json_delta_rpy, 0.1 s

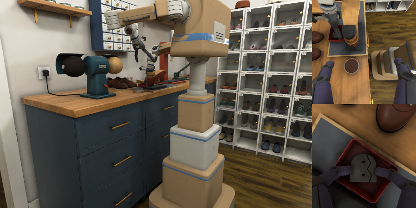R 546 -150 928, 22 13 -97, 50 -87 0, 46, tips 0 -33 131, 0 30 131. L 372 66 1134, 0 -57 -82, -100 0 0, 126, tips 0 75 146, 0 -74 147. Base. Camera -510 1153 1135, 57 -79 -22, -81 -59 0

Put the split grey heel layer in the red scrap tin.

{"right": {"grip": 0.25, "thumb": {"thumb_x": 0.0, "thumb_y": -3.6, "thumb_z": 1.2}, "index": {"index_x": 0.0, "index_y": 6.3, "index_z": 3.4}}, "left": {"position": {"x": 0.3, "y": -0.1, "z": -0.1}}}
